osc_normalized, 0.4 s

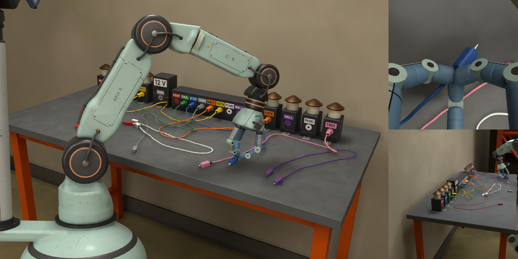R 94 -427 37, -26 27 -93, 40 90 15, 0, tips 0 -7 133, 8 4 130, -6 7 134. Base. Camera -1051 -278 582, 93 -1 -37, -1 -100 2

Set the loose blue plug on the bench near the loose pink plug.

[-0.147, 0.042, -0.153, 0.146, 0.049, 0.125, 1.00, 0.000, -0.015, 0.016, 0.022, 0.016, 0.020, -0.019, 0.012, 0.022, 0.000, 0.000, 0.000]
